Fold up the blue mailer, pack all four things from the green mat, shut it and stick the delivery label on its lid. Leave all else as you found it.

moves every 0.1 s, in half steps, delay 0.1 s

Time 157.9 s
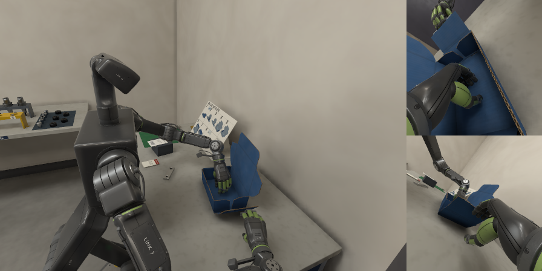C527 R548677400495566575496425566057t515511625i521582625m504583625r488583622l473586609e489648320 L530690467501600499469501595034t515478625i521428626m504430625r488430621l473428609e456640520

R487480555500492500500
R492466546500490500500 Li500499500
R493466548498488501500
R490472552498488501500 Lt500500501i500500501
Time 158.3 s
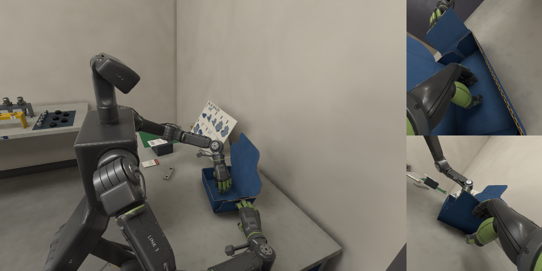C527 R546673412490566574492425566057t515511625i521582625m504583625r488583622l473586609e493648324 L530690467501600499469501595034t515478624i521428625m504430625r488430621l473428609e456640520

R489478555500488500500 Li500501501
R490484556500488500500 Lt500499500
R490490556499488498500m500501500 Li500501500
R489492555489492496500e526490525
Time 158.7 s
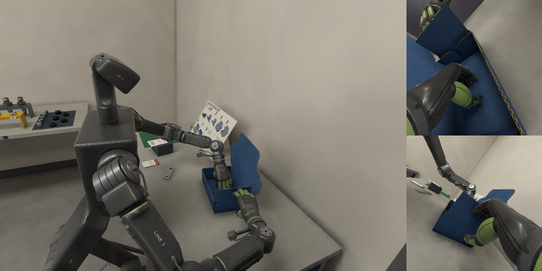C527 R544669423483566573486425565057t515511625i521582625m504583625r488583622l473586609e498649332 L530690467501600499469501595034t515478625i521428626m504430625r488430621l473428609e456640520

R487490551477498494500 Lt500498500i500501500
R488492544470500493500i500501500 Li500502500
R489494541467500492500 Lt500497500
R489502537464500491500i500502500
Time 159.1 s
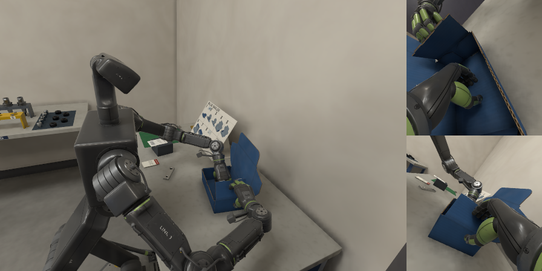C527 R541668433484579560481438576056t515511625i521581625m504582625r488583622l473586609e505643334 L530690467501600499469501595034t515478625i521428626m504430625r488430621l473428609e456640520

R489512532464500491500i500503500 Lt500496500i500503500
R491522527464500491500
R492528524466500490500 Lt500496499
R494534519466500490500i500499500e527472527 Lt500495499i500504499
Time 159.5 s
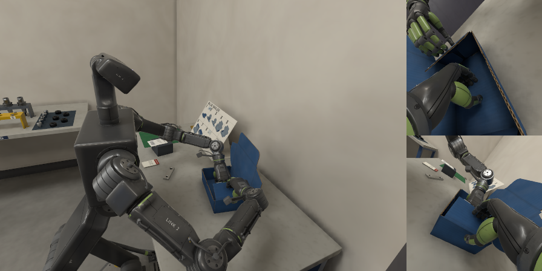C527 R540672438490592537478462590057t515511625i521584625m504582625r488583622l473586609e511637339 L530690467501600499468501595034t515478625i521428626m504430625r488430621l473428609e456640520

R495536513465500493500m500502501
R499524507475500495500m500502501
Li500505499
Lt500495499i500506499
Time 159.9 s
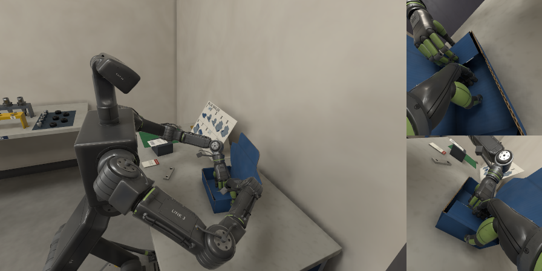C527 R540678440495598518476482595058t515511625i521583625m504584625r488583622l473586609e515633343 L530690468501600499468501595033t515477624i521428626m504430625r488430621l473428609e456640520

Li500507499
Rt500502500i500497500r500498500l500498500
R500506500500502496500t500504500i500495500r500495500l500496500
R499510498501502488500t500504500i500495500m500499500l500496500 Lt501494500i499505500
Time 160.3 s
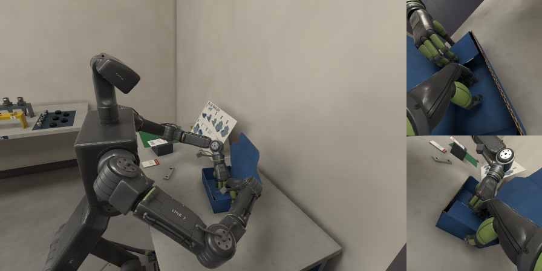C527 R540678440495598518476481595057t515512625i521582625m504585626r488582622l473584609e514634343 L530690468501600499468501595032t515477624i521430625m504430625r488430621l473428609e456640520

R501512497501502484500t500504500i500501500r500495500l500496500
R501512497501502484500t500504500i500501500r500495500l500496500 Lm500501500
R503514496501504484500t500504500r500495500l500496500
R503514496501504484500t500504499r500494500l500496500 Lt501494499
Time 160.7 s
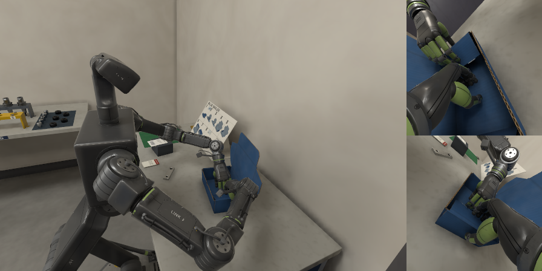C527 R540680440506598519476483596051t515517625i521582625m504584626r488576622l473579609e513634340 L529690468501600499469501595032t514477625i521430626m504430625r488430621l473428609e456640520

R501512497502502486500t500504499r500499500l500496500
R502510495503502487500t499504500l500496500
R504508494503502487500t500506499i499496500m500497499r500503499l500504500 Lm500499500
R504508494502502486500 Lt502494499i500504499
